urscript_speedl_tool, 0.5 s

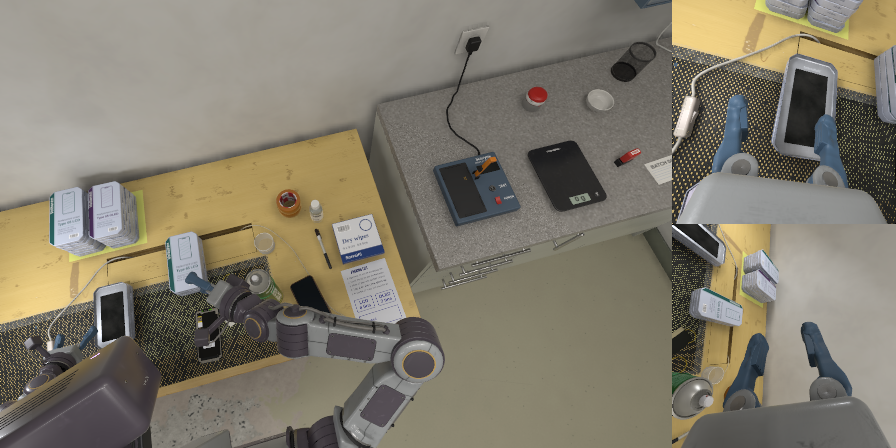R -283 752 154, -83 33 44, -27 -94 19, 36. L -714 1048 75, -19 65 74, 97 0 24, 72. Base. Camera 1913, -1 94 35, 100 1 0

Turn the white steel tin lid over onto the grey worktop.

speedl(in_tool([0.000, 0.004, 0.000, -0.01, 0.02, -0.03]), a=5) # right
rq_move(128) # right
speedl(in_tool([0.000, 0.000, 0.000, 0.00, 0.00, 0.00]), a=5) # left
rq_move(0) # left
set_base([0.000, 0.000, 0.000])
